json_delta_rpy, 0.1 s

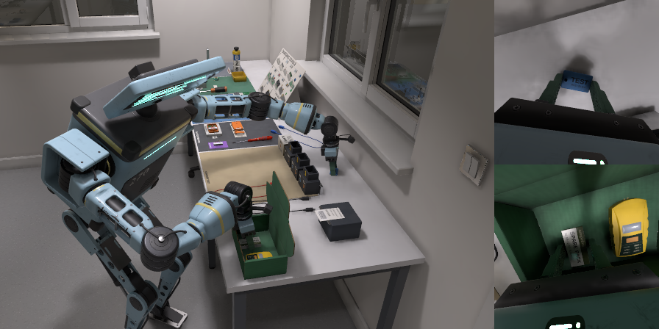R 489 33 770, 15 13 -98, 63 -78 -1, 46. L 598 623 764, 19 4 -98, 22 -98 0, 53. Base. Camera 973 -936 1746, -39 76 -53, 89 46 1

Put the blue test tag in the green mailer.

{"left": {"grip": 0.44}}
